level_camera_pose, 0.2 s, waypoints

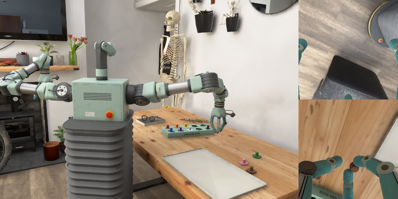R 437 488 1422, 0 100 0, -95 0 -31, 20, tips 0 -20 147, 16 9 147, -14 8 148. L -690 322 1584, 0 100 0, 100 0 -8, 142, tips 0 82 147, 71 -41 147, -71 -41 147. Base. Camera 609, 0 21 98, 100 -2 0
R609622606500600500405500469020t500500500i500500500m500500500 L328580646500600500600500492142t500500500i500500500m500500500 B500500500

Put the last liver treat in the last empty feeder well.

R606622622500600500405500468018i498500499m502500499
